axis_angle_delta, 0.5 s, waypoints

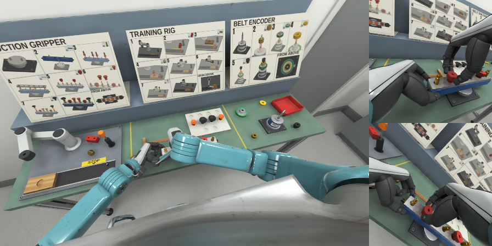R 367 -46 85, 0 0 -100, 100 -1 0, 23, tips 16 28 125, 22 67 125, 4 65 125. L 367 4 45, 0 -79 -62, -100 -1 0, 17, tips 15 -25 124, 14 -69 125, 6 -45 63. Base. Head -14 54. Camera 106 -18 615, 56 -14 -81, -25 -97 0

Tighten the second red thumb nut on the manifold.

right position: 0.0 -0.1 -0.1; rotation: 0.00 0.00 1.00 59.3; gripper: 3.0; thumb: -0.1 -0.3 0.0; index: 0.0 0.2 0.0; middle: 0.0 0.4 0.0
left position: 0.0 0.0 0.1; rotation: 0.27 0.87 -0.40 0.3; gripper: 0.2; thumb: 0.4 -3.5 -1.4; index: 0.7 3.6 -1.6; middle: 0.0 0.0 0.0
base: 0.0 0.0 0.0
